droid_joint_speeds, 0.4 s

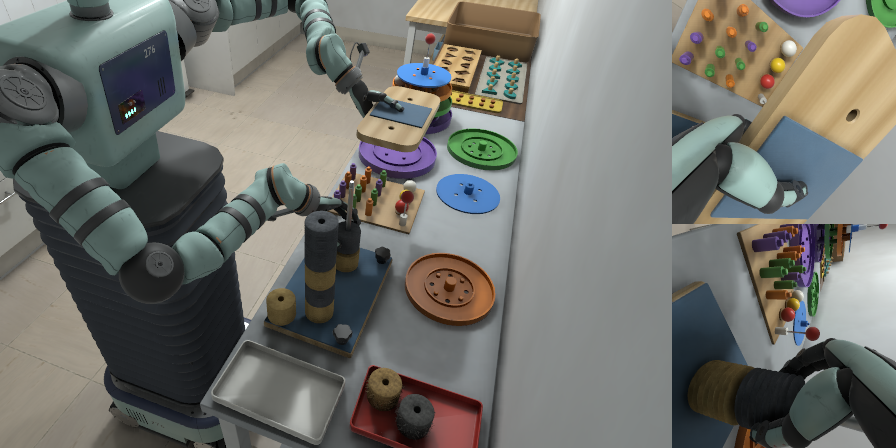R joints 52 23 -68 99 29 -67 21, 484 48 105, 62 -17 -76, 26 96 0, 48, tips 13 9 104, 18 70 105, 3 70 105. L joints 58 81 -61 128 51 -64 -90, 525 260 295, 99 -16 0, 0 0 100, 15, tips 13 -26 104, 18 -53 105, 4 -53 105. Torso joints 316. Base. Camera 672 -655 787, -21 71 -67, 95 32 4

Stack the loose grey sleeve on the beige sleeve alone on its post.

[-0.02, -0.02, -0.01, -0.05, -0.04, 0.05, -0.01, 0.59, 0.000, 0.000, 0.000, 0.000, 0.000, 0.000, 0.000, 0.000, 0.000, 0.00, 0.00, 0.00, -0.01, 0.00, 0.01, -0.01, 1.00, 0.000, 0.000, 0.000, 0.000, 0.000, 0.000, 0.000, 0.000, 0.000, 0.000, 0.000, 0.000, 0.000]
